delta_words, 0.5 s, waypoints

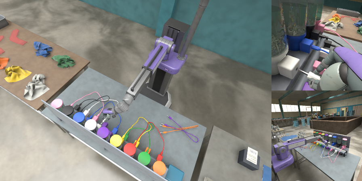R -188 1153 484, -25 87 -42, -87 -1 50, 0, tips 17 37 123, 16 62 122, 7 32 69, -8 28 64, -17 31 56. Base. Camera 1309, 5 83 56, 100 -6 0

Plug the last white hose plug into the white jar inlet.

R left 6 near 8 tipnear 1 open 1t502518492i502485496m500500500r500500500l501500501 B500500500
